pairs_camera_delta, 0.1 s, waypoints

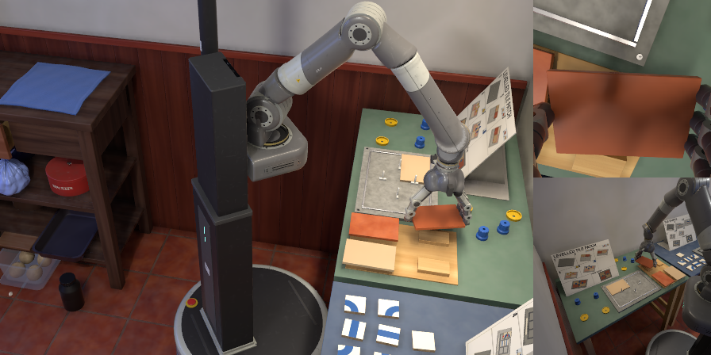R 508 108 1938, 0 79 62, 100 -4 5, 142, tips 0 -83 177, 30 82 179, 0 82 179, -30 82 179. Base. Camera 1390, 1 -78 -63

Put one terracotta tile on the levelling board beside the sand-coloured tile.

position x=-4 y=-10 z=+11 rotation rx=+0.1 ry=-6.7 rz=-5.0 grip=-14 thumb thumb_x=+0 thumb_y=+29 thumb_z=+4 index index_x=+0 index_y=-15 index_z=+3 middle middle_x=+0 middle_y=-15 middle_z=+3 ring ring_x=+0 ring_y=-14 ring_z=+3 | base forward=+0 left=+0 turn_left=+0.0
